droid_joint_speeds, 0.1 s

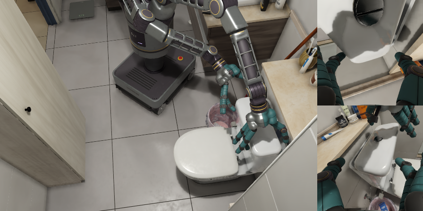R joints -52 107 51 67 12 -38 34, 201 906 824, 21 91 -36, 90 -32 -30, 178, tips 0 -104 232, 37 163 207, 0 102 235, -37 163 207. L joints 71 42 6 67 -29 21 -101, 392 1136 815, 19 50 -84, -64 72 29, 176, tips 0 103 232, 37 -161 210, 0 -100 235, -37 -155 215. Torso joints 18. Camera 1177 1089 2260, -37 -34 -86, -61 79 -5

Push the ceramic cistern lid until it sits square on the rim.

[0.27, 0.06, 0.04, 0.33, -0.76, -0.13, 0.86, 0.12, 0.000, 0.000, 0.000, 0.000, 0.000, 0.000, 0.000, 0.000, 0.000, 0.000, 0.000, 0.000, -0.70, -0.01, -0.88, 0.12, -0.44, -0.14, 0.67, 0.13, 0.000, 0.000, 0.000, 0.000, 0.000, 0.000, 0.000, 0.000, 0.000, 0.000, 0.000, 0.000, -0.004]
